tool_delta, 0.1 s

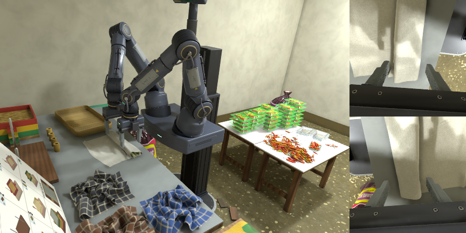R -255 558 1103, 0 100 0, -79 0 -62, 74. L -160 558 987, 0 100 0, 78 0 62, 74. Base. Camera 1390, 3 39 92, 100 -7 0

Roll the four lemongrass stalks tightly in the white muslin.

R501502521500500500500 L500500521500500500500 B500500500
